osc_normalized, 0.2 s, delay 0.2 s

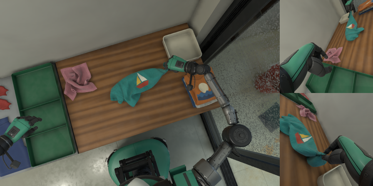R 616 -350 140, 24 19 -95, 60 74 30, 0, tips 16 39 126, 17 52 126, 6 45 63, -10 43 56, -22 42 51. L 520 347 270, 16 -21 -96, -62 74 -26, 16, tips 15 -25 124, 15 -69 125, 6 -43 75, -9 -40 66, -21 -39 59. Base. Camera 369 -104 1164, 16 -5 -99, -32 -95 0

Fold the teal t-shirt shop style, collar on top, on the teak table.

[-0.001, -0.005, -0.003, 0.000, 0.000, 0.000, 1.00, 0.000, 0.000, 0.000, 0.000, 0.000, 0.000, 0.000, 0.000, 0.000, 0.000, 0.000, 0.000, 0.000, 0.000, 0.000, 0.000, 0.000, 0.000, 0.000, 0.000, 0.000, 0.65, 0.000, 0.000, 0.000, 0.000, 0.000, 0.000, 0.000, 0.000, 0.000, 0.000, 0.000, 0.000, 0.000, 0.000, 0.000, 0.000, 0.000, 0.000]
